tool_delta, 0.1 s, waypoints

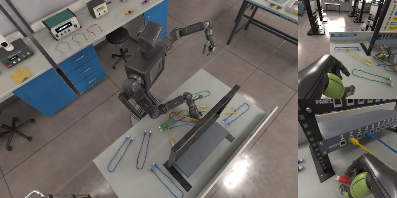R 357 1293 548, 63 77 -10, -15 -1 -99, 14, tips 15 26 124, 15 67 125, 7 43 74, -10 40 66, -21 39 60. L 414 1035 1013, -43 77 -48, -75 -1 66, 14, tips 15 -27 125, 15 -67 126, 6 -44 74, -10 -40 66, -22 -39 59. Base. Camera 1322, -5 87 49, 100 6 0

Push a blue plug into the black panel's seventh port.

R499507511501499499501t500500500i500500500m500500500r500500500l501500499 L501500500500500500500t500500500i500500500m500500499r500500500l500500500 B500500500
